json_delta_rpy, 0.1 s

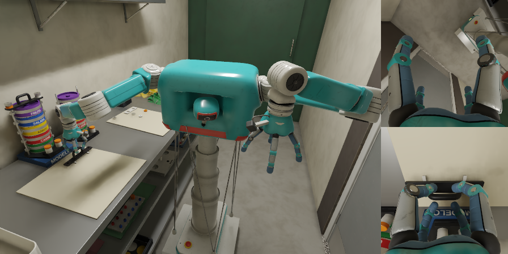R 255 -624 64, 0 -1 -100, 70 -72 0, 40, tips 0 -27 123, 26 0 123, 0 27 123, -27 0 123. L 408 278 340, 0 0 -100, 0 -100 0, 126, tips 0 73 123, 73 0 123, 0 -73 123, -73 0 123. Base. Camera 959 226 696, -83 -28 -47, -32 95 0

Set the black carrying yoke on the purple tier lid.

{"right": {"grip": 0.31, "thumb": {"thumb_x": 0.0, "thumb_y": 2.0, "thumb_z": 0.0}, "index": {"index_x": -2.2, "index_y": 0.0, "index_z": 0.0}, "middle": {"middle_x": 0.0, "middle_y": -1.7, "middle_z": 0.6}, "ring": {"ring_x": 1.8, "ring_y": 0.0, "ring_z": 0.1}}}
